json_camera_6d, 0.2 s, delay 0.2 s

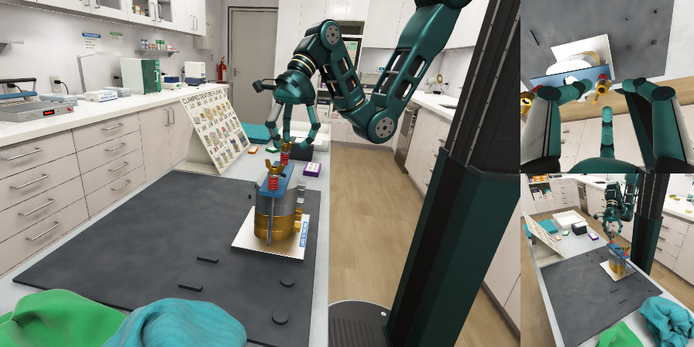R 71 -79 689, -5 93 37, 82 -17 55, 52, tips 0 -35 153, 30 17 152, -29 17 152. Base. Camera 1287, 5 -92 -38
{"arm": {"position": [0.071, -0.079, 0.689], "rotation": [-0.577, -0.332, 0.746, 0.815, -0.175, 0.552], "gripper": 0.052, "thumb": [0.000, -0.035, 0.153], "index": [0.030, 0.017, 0.152], "middle": [-0.029, 0.017, 0.152]}, "base": [0.000, 0.000, 0.000]}

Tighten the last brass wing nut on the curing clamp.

{"arm": {"position": [0.075, -0.089, 0.716], "rotation": [-0.583, -0.332, 0.741, 0.811, -0.185, 0.555], "gripper": 0.053, "thumb": [0.000, -0.035, 0.153], "index": [0.030, 0.017, 0.153], "middle": [-0.030, 0.017, 0.152]}, "base": [0.000, 0.000, 0.000]}
